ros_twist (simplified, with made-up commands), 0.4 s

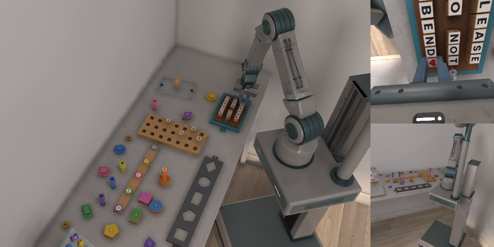R 113 -395 40, 0 1 -100, 80 -59 0, 18. Base. Camera 772 821 1413, -19 -63 -75, -97 24 5

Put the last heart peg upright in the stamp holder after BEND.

twist: {linear: {x: 0.000, y: 0.000, z: 0.000}, angular: {x: -0.01, y: 0.01, z: 0.00}}
gripper: {position: 0.033}
cmd_vel: {linear: {x: 0.000, y: 0.000}, angular: {z: 0.000}}
